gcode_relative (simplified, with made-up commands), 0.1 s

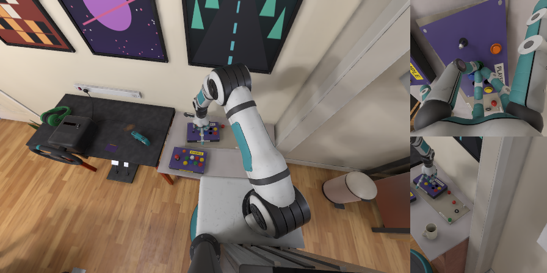R 568 247 69, 0 0 -100, 43 -90 0, 8, tips 0 -11 146, 111 -36 131, 8 10 146, -7 9 146, -113 -37 129. Camera 8 193 970, 48 3 -87, 6 -100 0

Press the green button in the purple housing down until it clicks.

G91 G1 X-0.3 Y-0.2 Z-4.6 A0.0 B0.0 C0.0 S0.0
M100 (thumb) 0.0 -1.2 0.9
